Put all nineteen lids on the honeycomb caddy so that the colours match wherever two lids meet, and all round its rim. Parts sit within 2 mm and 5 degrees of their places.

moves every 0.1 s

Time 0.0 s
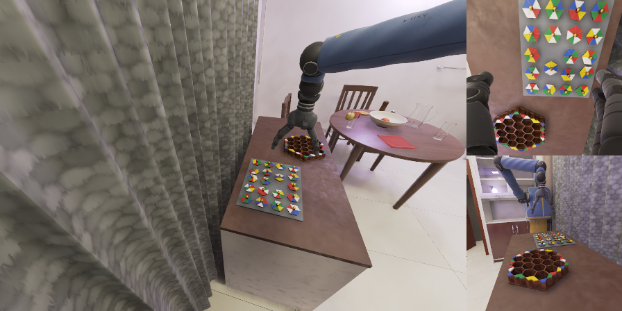C537 R572598401501600500405501531152t500408677i515590678m485590678e631482313 E518537

R499499499
E489502
E464507
E432513
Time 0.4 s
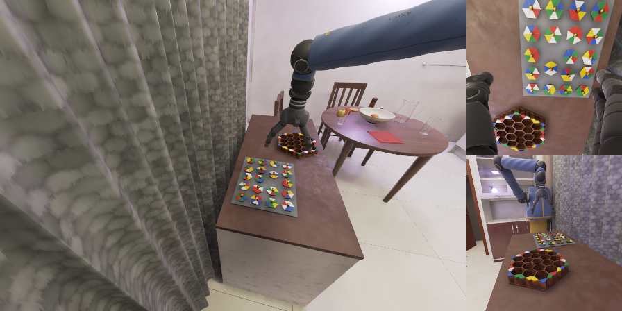C538 R565598404500600500404501527152t500408677i515590678m485590678e627482318 E515537

E409517
E404518
E423515
hold
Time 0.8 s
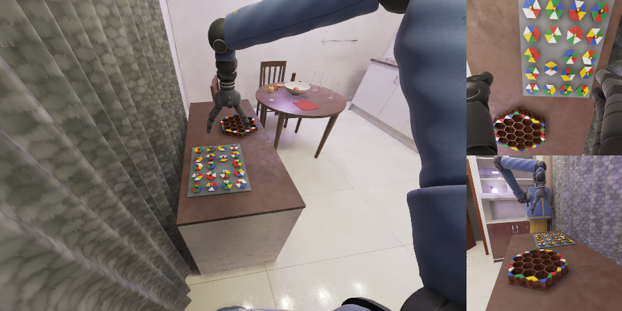C542 R492596415501600500401501487152t500408677i515590678m485590678e583480360 E493542

hold
hold
hold
hold
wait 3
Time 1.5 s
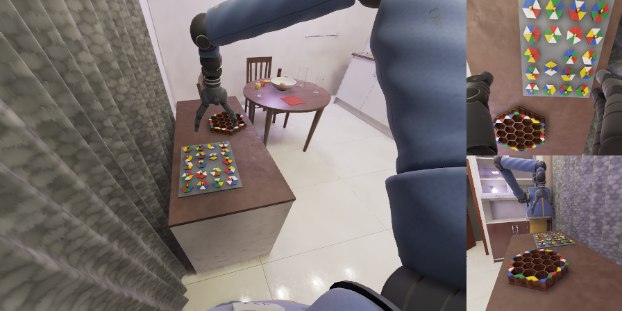C543 R484596415501600500401501483152t500408677i515590678m485590678e577480363 E490542

B500497502
B500493505
B499489508
B499485511
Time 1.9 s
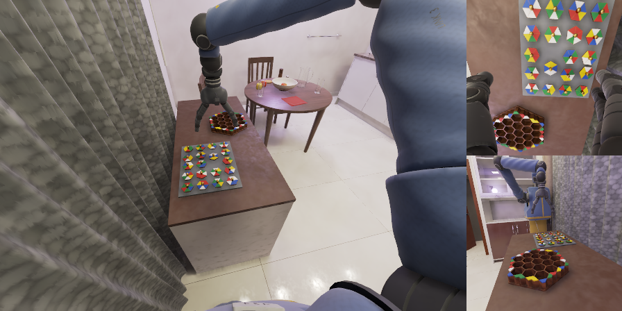C543 R484596415501600500401501483152t500408677i515590678m485590678e577480363 E490542

B499481513
B499478516
B499474519
B499470522
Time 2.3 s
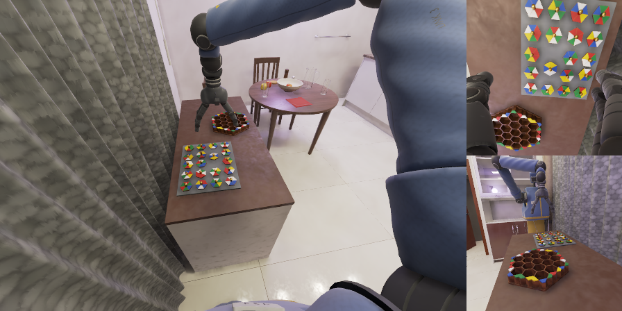C543 R484596415501600500401500483152t500408677i515590678m485590678e577480364 E490542

B499467524
B499464526
B499460528
B499457530
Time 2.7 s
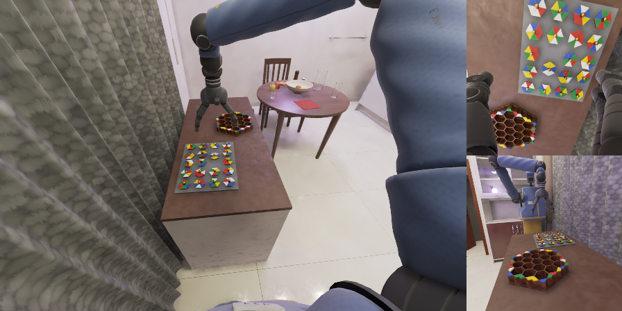C543 R484596415501600500401501483152t500408677i515590678m485590678e577480363 E490542

B499455533
B499452535
B499449536
B499447538
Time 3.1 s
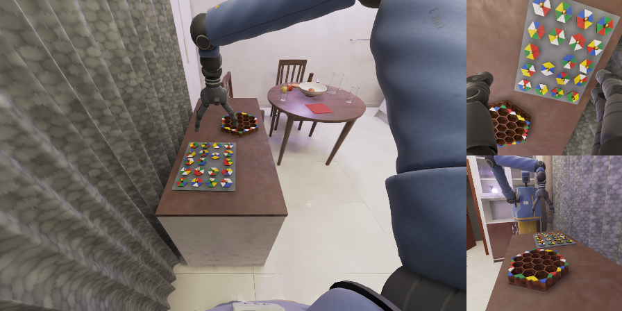C543 R484596415501600500401501483152t500408677i515590678m485590678e577480363 E490542

B499445540
B499443541
B499441542
B499440543
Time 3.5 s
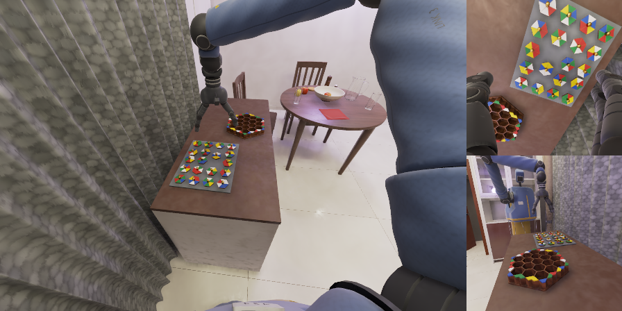C543 R484596415501600500401501483152t500408677i515590678m485590678e577480363 E490542

B499439544
B499438545
B499437545
B500436545
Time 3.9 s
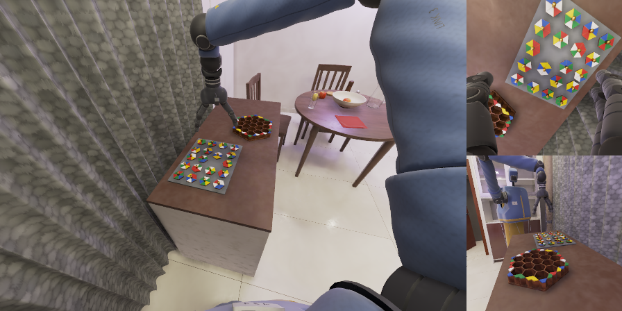C543 R484596415501600500401501483152t500408677i515590678m485590678e577480363 E490542

B500436546
B499436546
B499437546
B499437545
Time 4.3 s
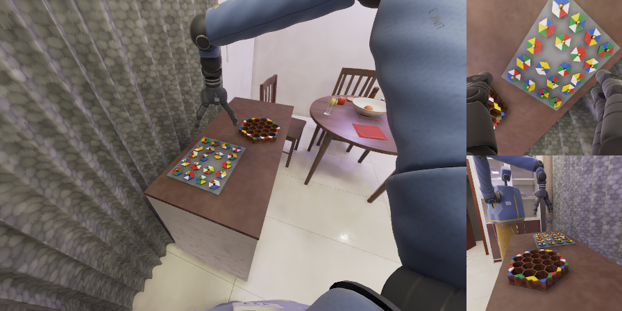C543 R483596415501600500401501483152t500408677i515590678m485590678e576480363 E490542

B499438544
B499439544
B500441543
B499442542
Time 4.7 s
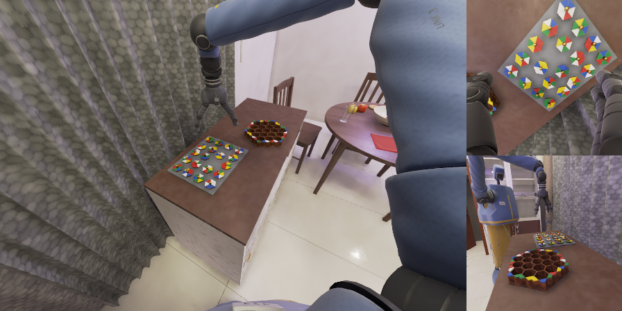C543 R483596415501600500401501483152t500408677i515590678m485590678e577480365 E490542

B499443540
R499498498 B499445539
B499448538
B499450536
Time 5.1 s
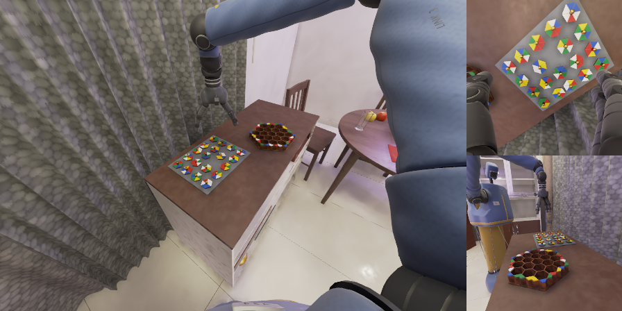C543 R483596415501600500401500483152t500408677i515590678m485590678e576480363 E490542

B499452534
B499455532
B499459530
B499462528
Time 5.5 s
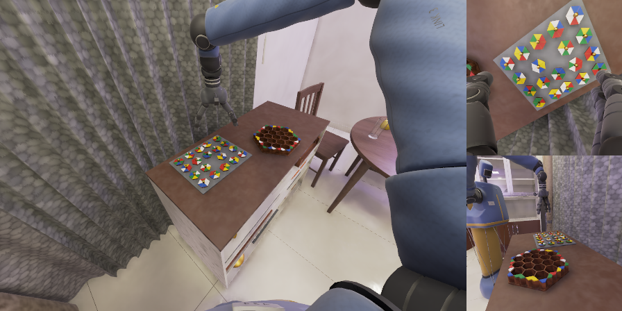C543 R483596415501600500401501483152t500408677i515590678m485590678e576480363 E490542

B499464526
B499467523
B499471521
B499475518
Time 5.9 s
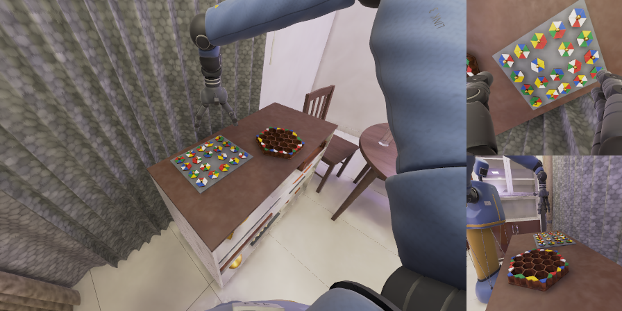C543 R483596415501600500401501483152t500408677i515590678m485590678e576480363 E490542

B499479515
B500483512
B500487510
B500490507
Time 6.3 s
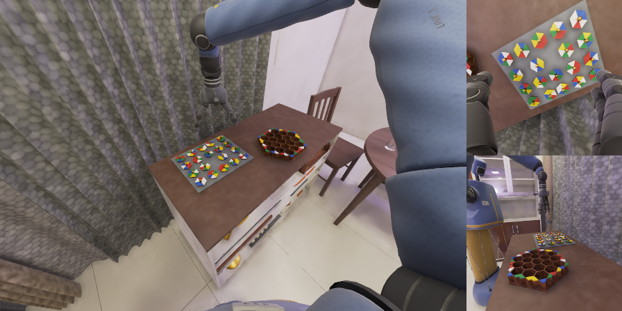C543 R483596415501600500401501483152t500408677i515590678m485590678e576480363 E490542

B499494504
hold
hold
hold
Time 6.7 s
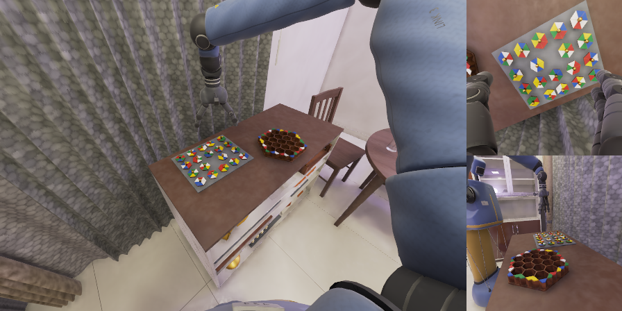C543 R483596415501600500401501483152t500408677i515590678m485590678e576480363 E490542

hold
hold
hold
hold
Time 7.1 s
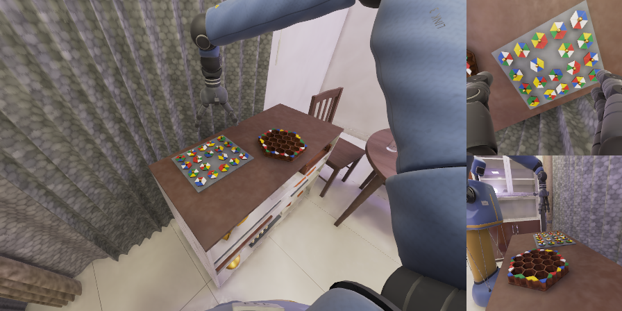C543 R484596415501600500401501483152t500408677i515590678m485590678e577480363 E490542

hold
R498501501t500506500i500494500m500494500
R497505504t500512500i500488500m500488500
R496509507i500489500m500489500
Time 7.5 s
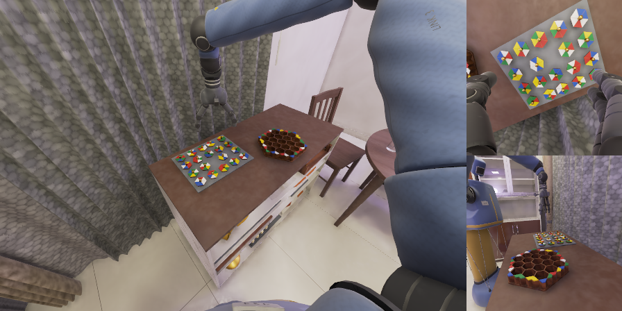C543 R483598416501600500401501483142t500417677i515581679m485581679e576481364 E490542

R495511510t500510499i500490499m500490499
R495512511t500507499i500490499m500490499
R494513512t500506500i500489500m500489500
R494513512t500506500i500488500m500488500
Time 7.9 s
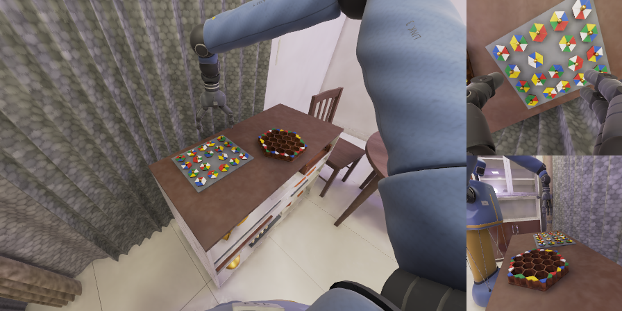C543 R481603421501600500401501483123t500425676i515570678m485570678e572485366 E490542

R494514511t500507500i500488500m500488500
R495513512t500508500i500488500m500488500
R495513512t500508500i500488500m500488500
R494513512t500508500i500488500m500488500e488511506
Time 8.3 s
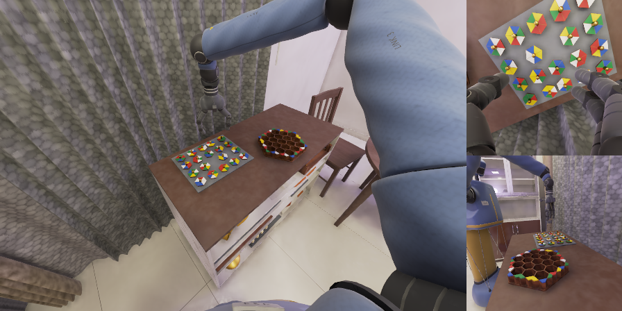C543 R479610427501600499401501483097t500435677i515555678m485555678e568489369 E490542

R494513512t500509500i500488500m500488500e487511506
R494513512t500509500i500488500m500488500e488513506
R494514512t500510500i500488500m500488500e490514506
R494514512t500509500i500488500m500488500
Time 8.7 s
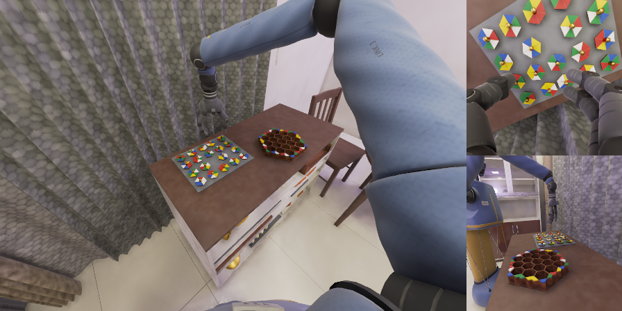C543 R477616432501600500401500483072t500446677i515541678m485541678e563493371 E490542

R494513512t500511500i500488500m500488500
R495513512t500512500i500488500m500488500
R495513512t500512500i500488500m500488500
R495513512t500512500i500488500m500488500
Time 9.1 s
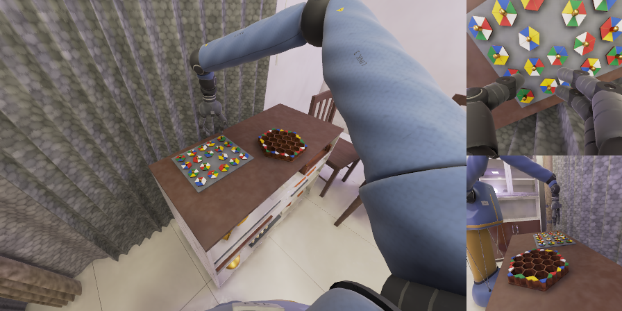C543 R475622438501600500401501483045t500459677i515527678m485527678e558498373 E490542

R494514511t500512500i500494500m500494500
R494514512t500512500i500495500m500495500
R494513512t500512500i500496500m500496500
R494513512i500499500m500499500
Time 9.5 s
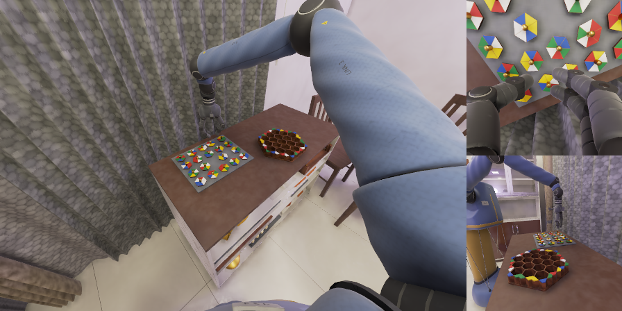C543 R473628444501600500401501483024t500474677i515520678m485520678e553504375 E490542

R494513512t500507498i500492498m500492498
R495513512t500503500i500499500m500499500e485516504
R495514512t500506498i500496499m500496499e486516503
R495513512t500514495i500491497m500491497e487522505
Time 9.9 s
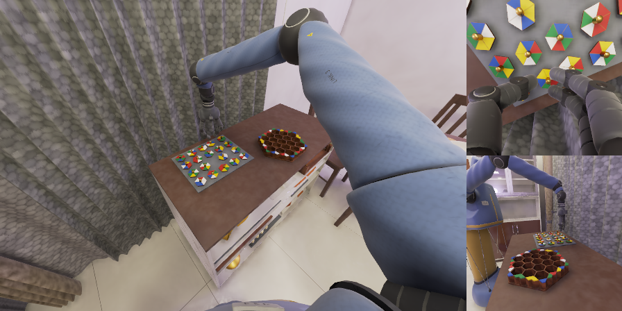C543 R471635449501600500401501483014t500480676i515517677m485517677e548509376 E490542

R494512513t500501500i500499500m500499500e489528506
R495509512t500505499i500495499m500495499e489523504
R495505510t500494503i500506502m500506502e485516502
R496502507t500496502e487509500
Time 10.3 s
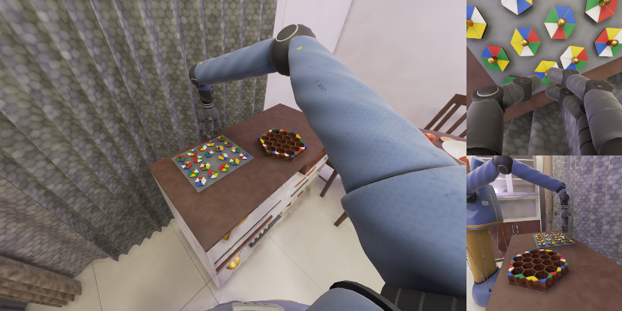C543 R469638454501600500402500483008t500483675i515514677m485514677e543517378 E490542

R497502503
R499500501i500503501m500503501
hold
hold
R499499499500500501500
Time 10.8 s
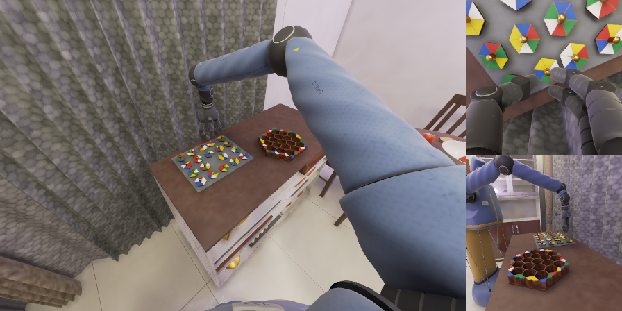C543 R469639455501600500401501483015t500480676i515518678m485518678e542518378 E490542

hold
hold
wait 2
R500498498
R499497497
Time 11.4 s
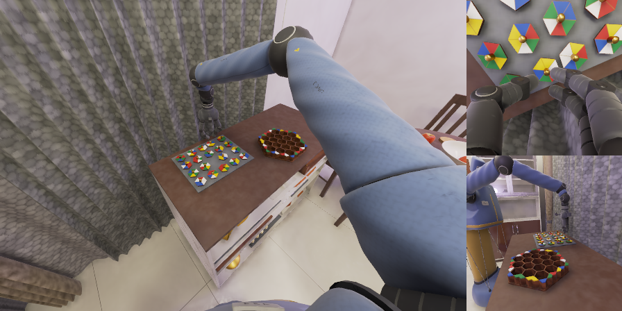C543 R469639455500600500402500483015t500480676i515518678m485518678e543518378 E490542

R499497498
hold
hold
hold
R498505501
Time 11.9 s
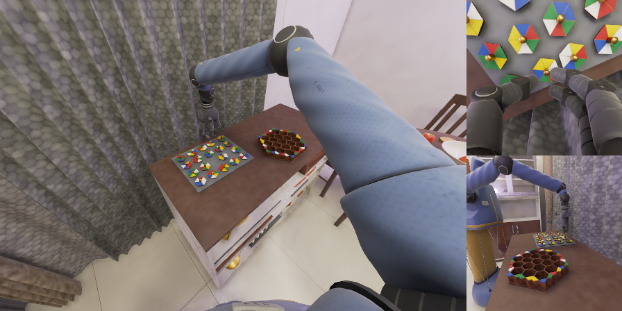C543 R469639455500600500402500483015t500480676i515518678m485518678e543518378 E490542

R496512503
R495516504
R496516504i500499500m500499500
R497514502t500503499i500497499m500497499
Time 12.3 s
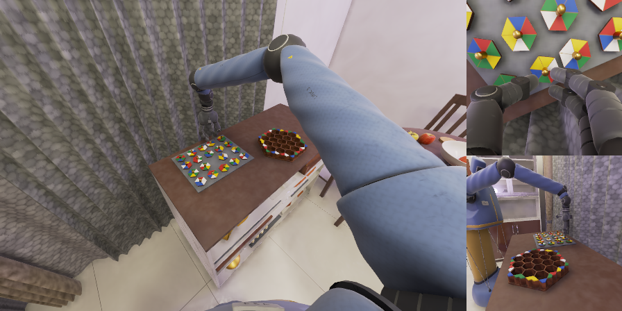C543 R467644457500600500402500483015t500480676i515518678m485518678e539523379 E490542

R499512500t500503500i500496500m500496500
R500511499t500501500i500499500m500499500
R500511498t500503499i500497499m500497499
R499506498t500501500i500500501m500500501
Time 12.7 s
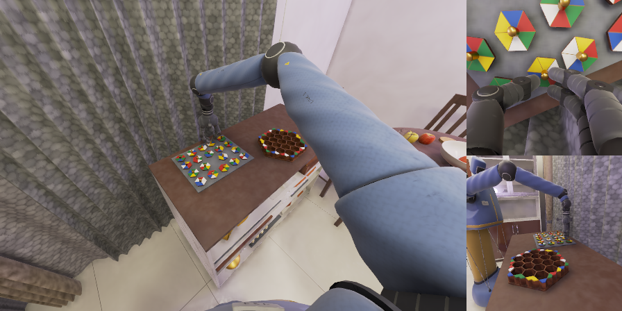C543 R467650457500600500402500483010t500482676i515515678m485515678e538527379 E490542

Rt500502499i500498499m500498499
R499499499t500504499i500496499m500496499
R500497499t500506498i500494498m500494498
R501486499
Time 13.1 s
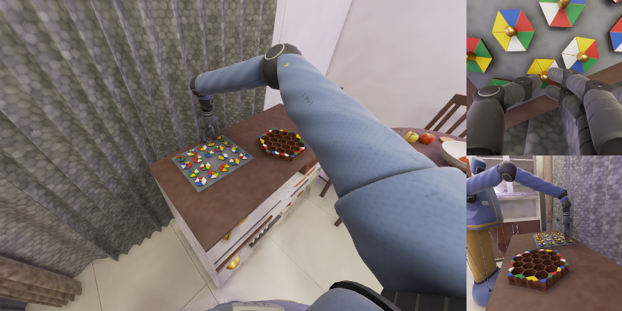C543 R467651457500600500402500483005t500485675i515514677m485512677e538527379 E490542

R503473499
R513461500i500494498e507477497
R526458502500501500500t500504499
R544467505m500499500
